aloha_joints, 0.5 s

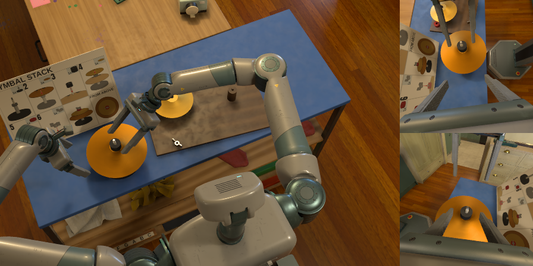R joints 90 20 -96 97 -67 43 -35, 567 146 137, -12 71 -70, 99 17 0, 80. L joints 122 62 -122 114 113 -64 144, 541 295 170, 6 -33 -94, -99 -17 0, 111. Torso joints 624. Base. Camera -245 254 1719, 41 -21 -89, -41 -91 2
[2.121, 1.077, -2.132, 1.994, 1.977, -1.124, 2.505, 0.87, 1.564, 0.353, -1.668, 1.687, -1.170, 0.757, -0.603, 0.63, 0.624, 0.000, 0.000, 0.000]

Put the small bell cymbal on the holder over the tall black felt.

[2.050, 0.836, -2.124, 2.003, 1.933, -0.956, 2.720, 0.79, 1.617, 0.497, -1.652, 1.644, -1.098, 0.966, -0.744, 0.79, 0.624, 0.000, 0.000, 0.000]
